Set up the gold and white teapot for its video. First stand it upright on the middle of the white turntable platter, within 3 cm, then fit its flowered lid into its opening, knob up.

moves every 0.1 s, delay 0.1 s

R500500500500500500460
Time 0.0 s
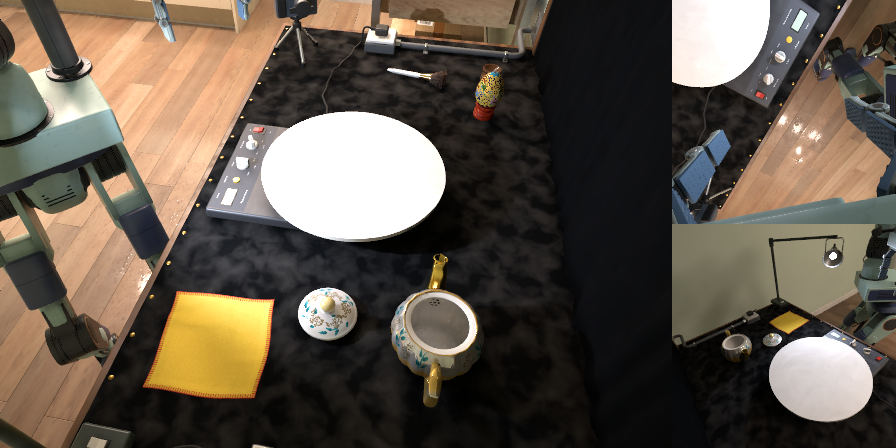C550 R445613472500600499418500443138e369513438

R505502495500501499460
R512505486500501497460
R521509476499502496460
R528512468499504494460
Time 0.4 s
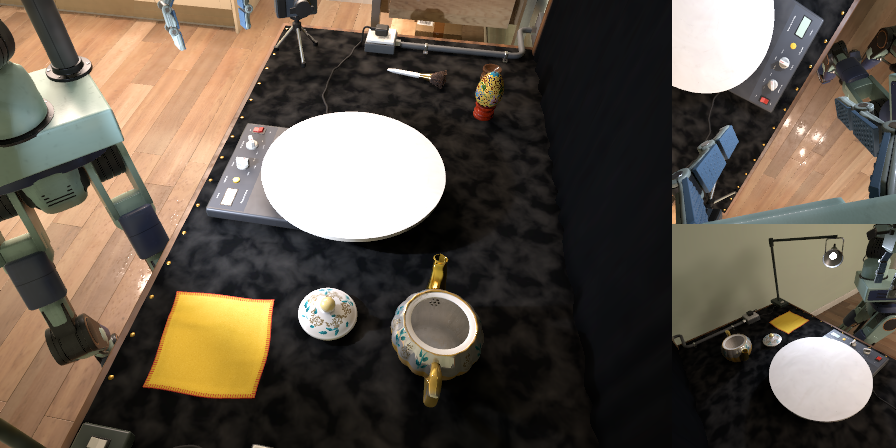C550 R448615467503600499417502444115e370513438

R533514464499504493460
R533514462499504492460
R534513462499504492460
R534513462499504492474
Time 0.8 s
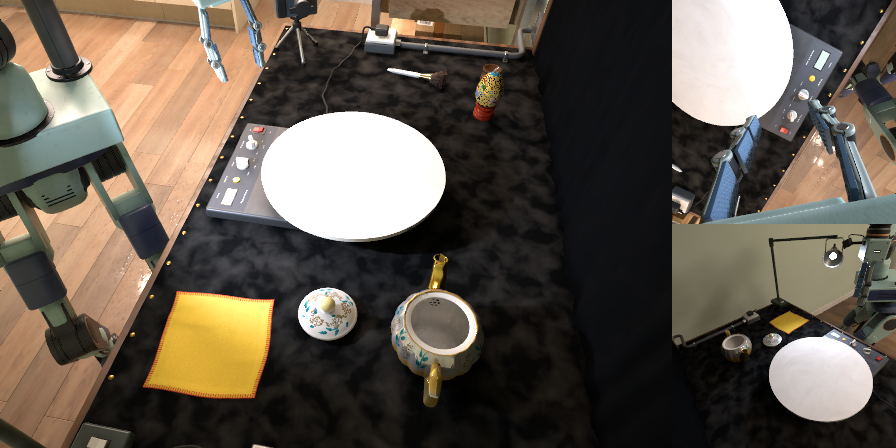C550 R462621451513599497414509449057e375514435

R535514462498504492500
R534514462498504492500
R534513461499505491500
R534513461499505491500
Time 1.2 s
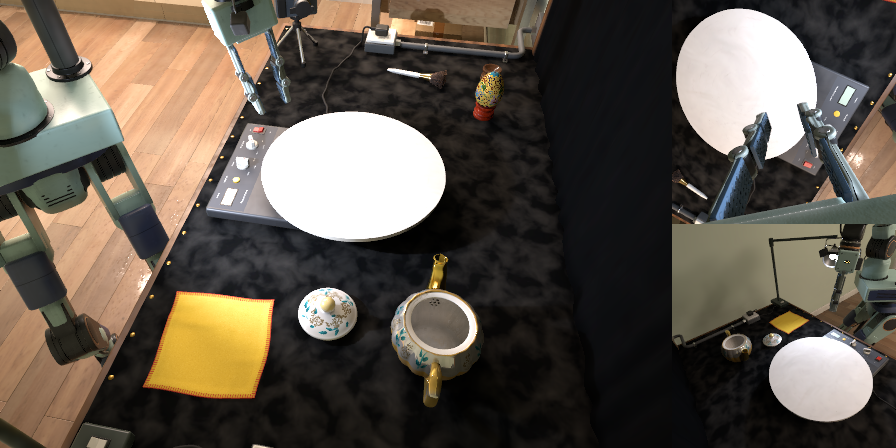C550 R477627435523597494413518454038e383516431

R534513461498504492500
R535514462498504492500
R535514462499504491500
R534513461499504491500
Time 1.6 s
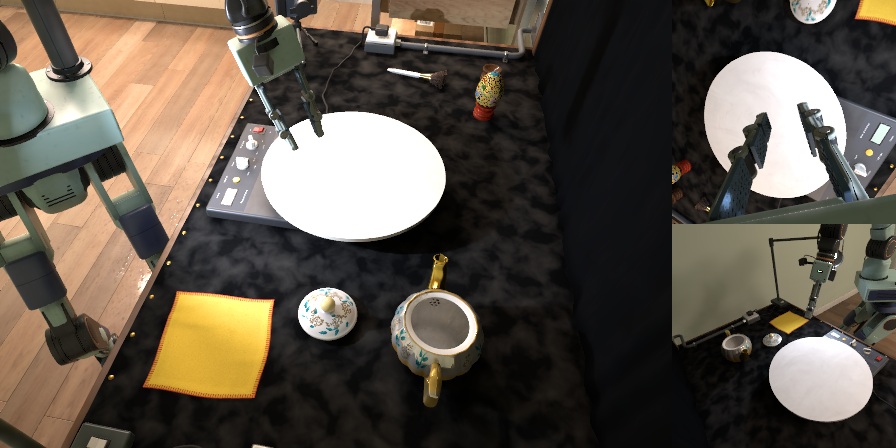C550 R492633418533594491413527460038e393520426

R534513461498504492500
R534513462498504492500
R534514462499504491500
R534514461499505491500
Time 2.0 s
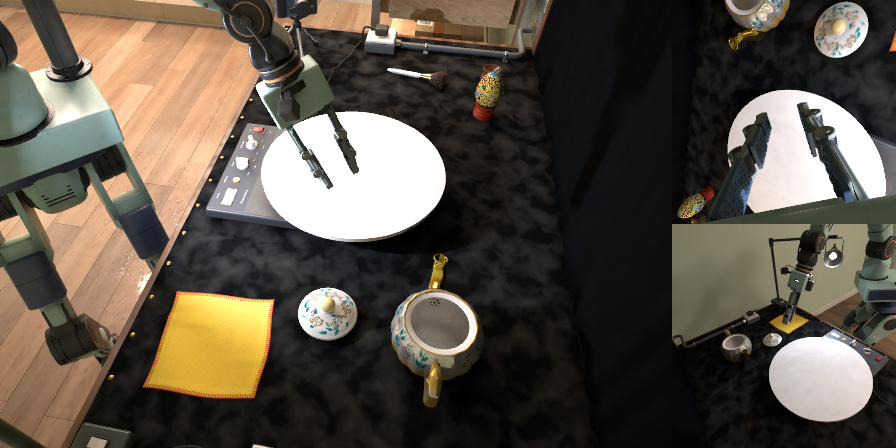C550 R506639401543589487414536464038e403527420

R536514461499505492500
R536514463498504492500
R535515464498504492500
R536516465499504492500
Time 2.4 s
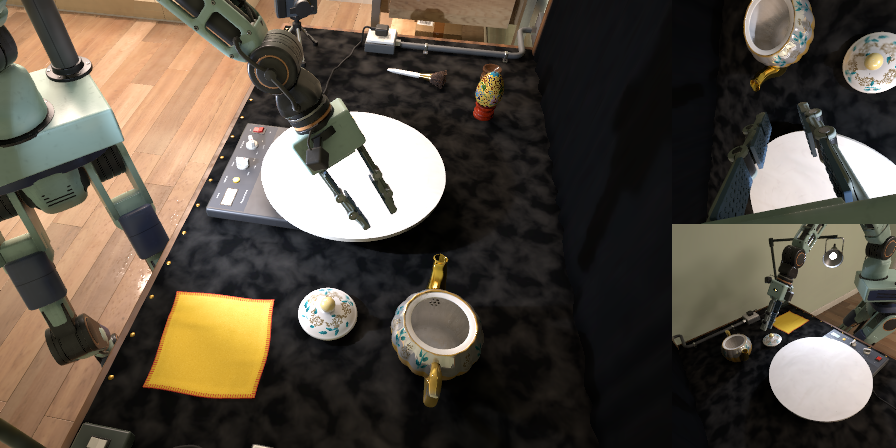C550 R521646384551584482416545469038e413537413

R537518465499503492500
R536518466499503492500
R536518467499504493500
R535518470499504493500
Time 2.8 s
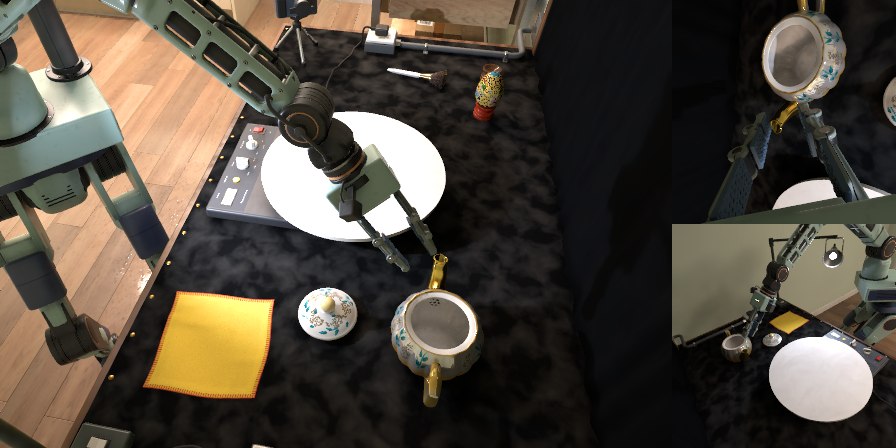C550 R537654369558578479420553473038e423551406

R529516476498503494500
R521511483499502496500
R513505491499501497500
R505502496
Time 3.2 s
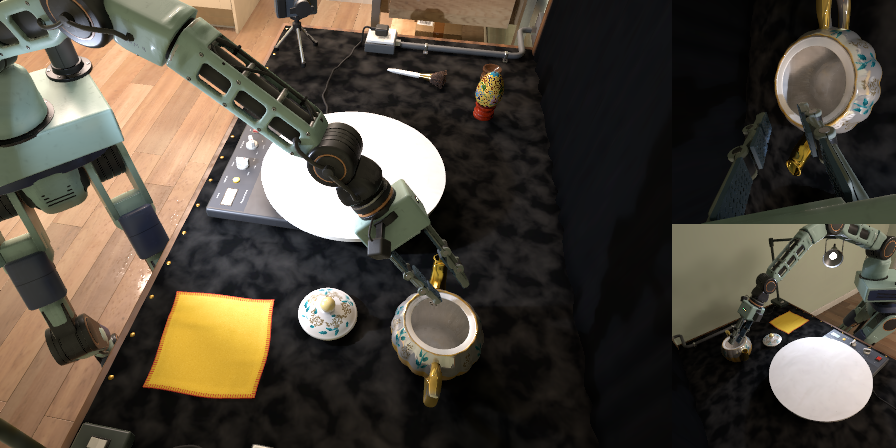C550 R548660359562574476422557475038e431566401

hold
hold
R508506494
R514513488500501500500
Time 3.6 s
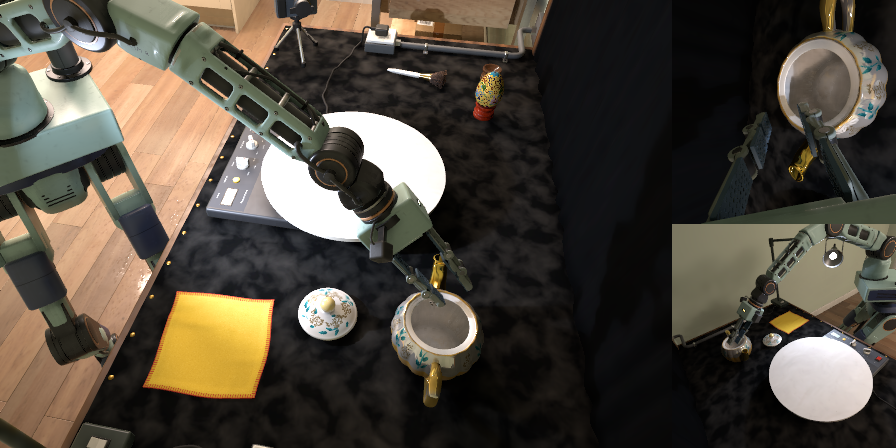C550 R549661358563573475423558475038e431568401

R517518487
R517518491
R515517493
R513515495
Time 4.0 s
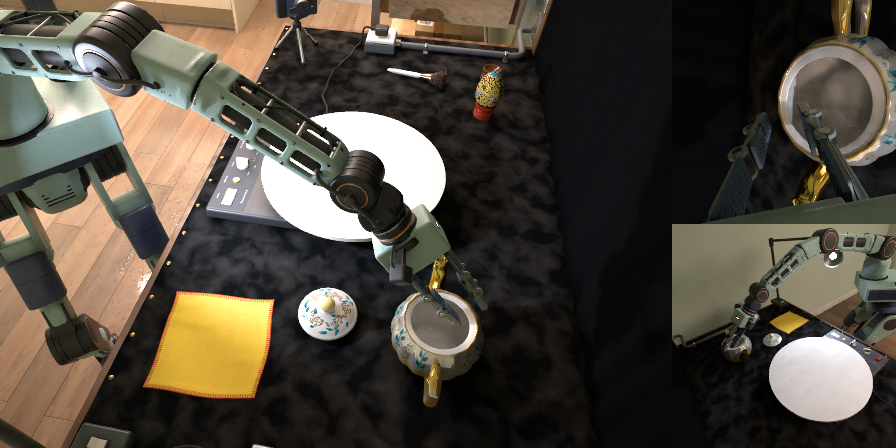C550 R556668353562574474422557475038e435582399

R507508497
hold
R500499500
hold
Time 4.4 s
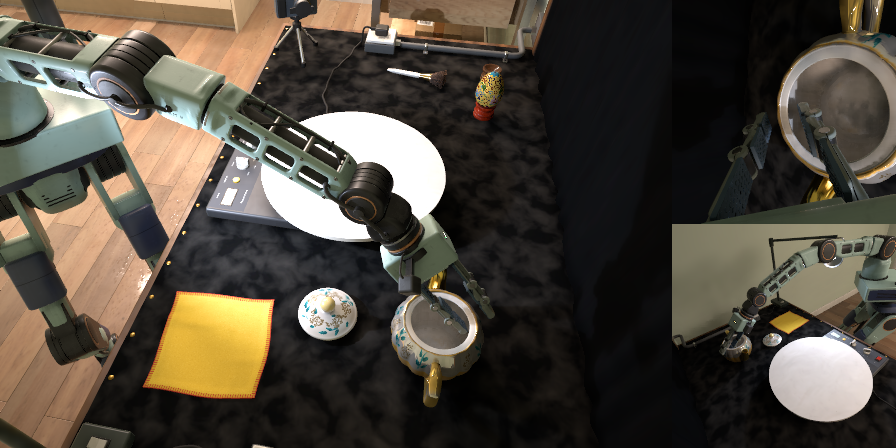C550 R559671352563574474422558475038e437592399

R500500500500500500462
R500500500
hold
hold
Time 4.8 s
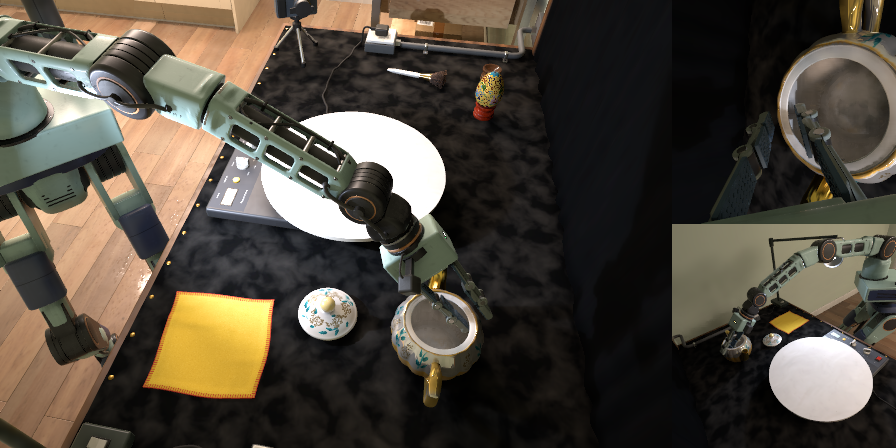C550 R559671352563574474422558475025e437591399

hold
hold
hold
hold
R500498500
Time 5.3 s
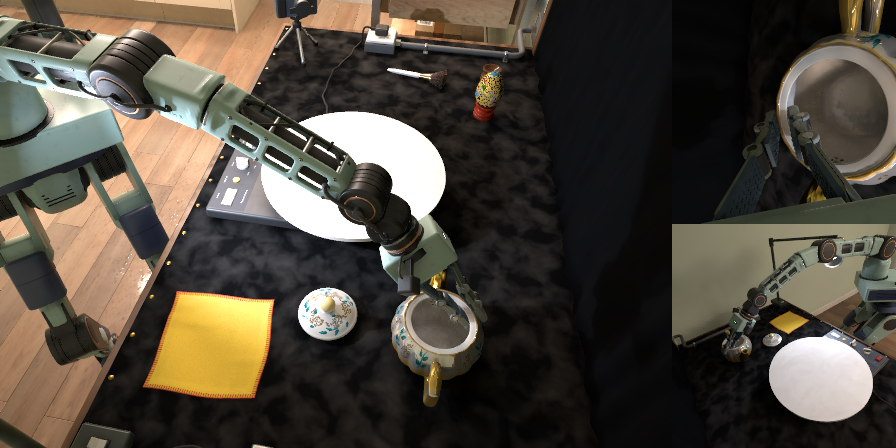C550 R559671352563573474423558475013e437591398

R500492500
R500483500
R499470500500500500500
R497461502
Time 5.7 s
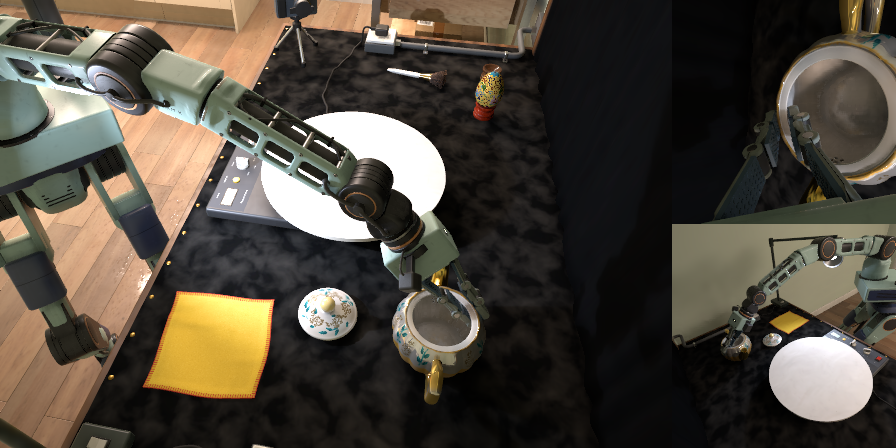C550 R559668352563573475423558476013e436589398

R495459505
R495461506e492471500
R495467506e493476500
R495475504
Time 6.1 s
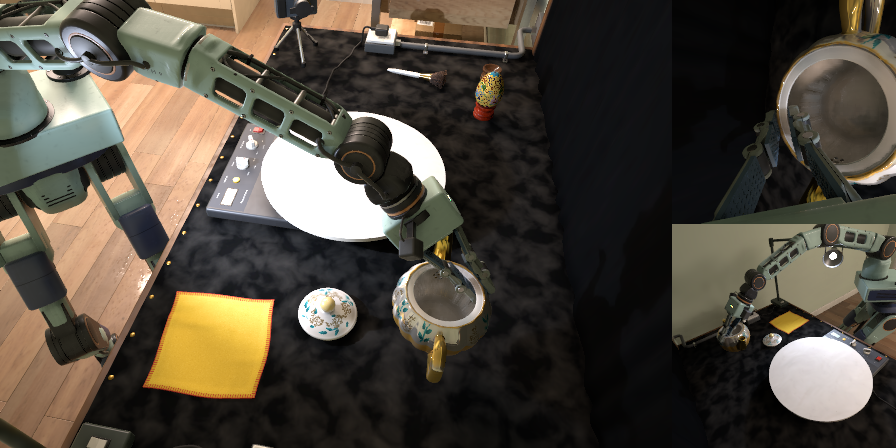C550 R557651354563573474423558476013e433576399

R497486503
hold
R499498500
hold
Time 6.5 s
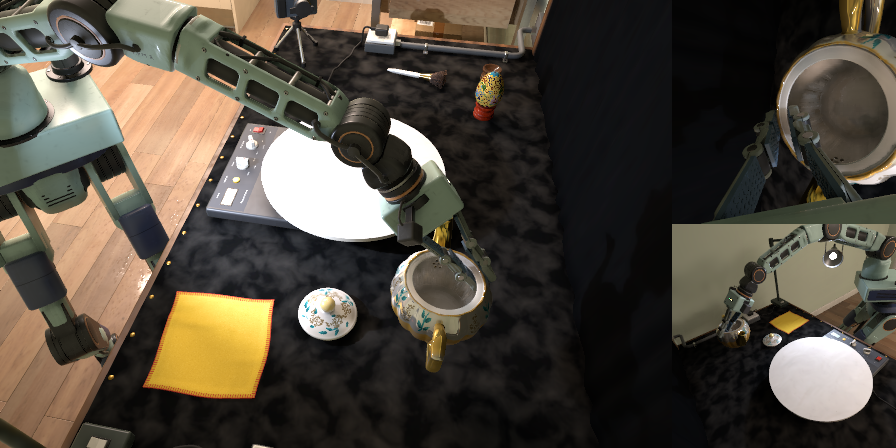C550 R557647355563573475423558476013e432571399

R498497502
R496498511500499501500
R493498523500498501500
R489498535499497502500
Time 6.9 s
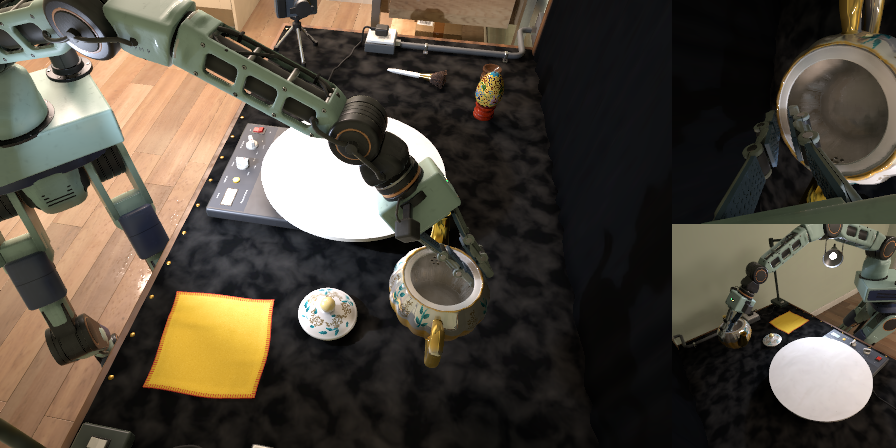C550 R556647358564573476423559475013e431569400

R486498543499496502500
R484498547500496502500
R484498548500496502500
R484498549500496501500
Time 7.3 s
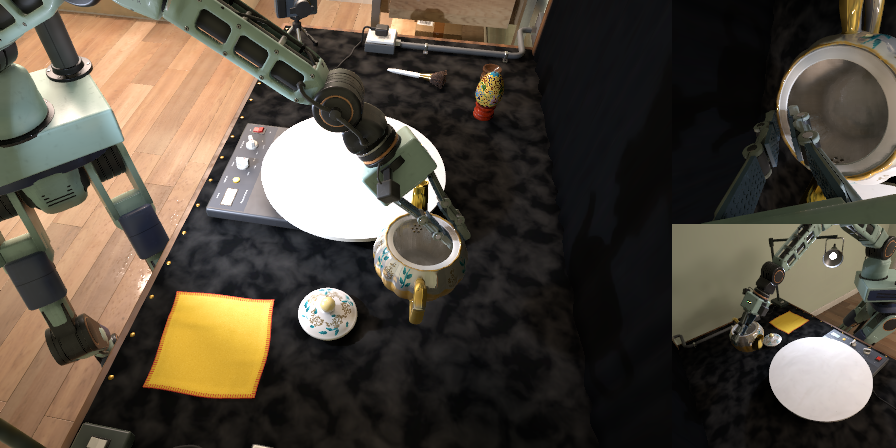C550 R551647374565573478424558471013e428557409

R484499550500496501500
R484499549500496502500
R484499548500496502500
R484499549500495501500
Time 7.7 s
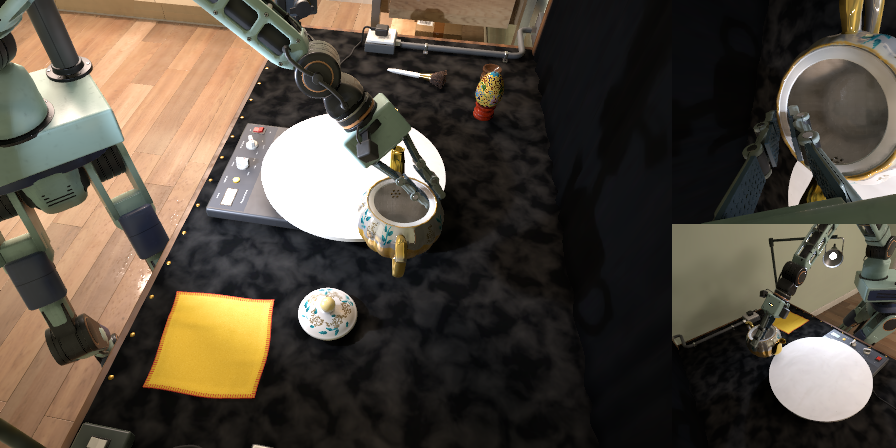C550 R543646399566573483426558466013e425547422

R484498549500495501500
R485498548500496501500
R484499549500496502500
R484499550500496501500
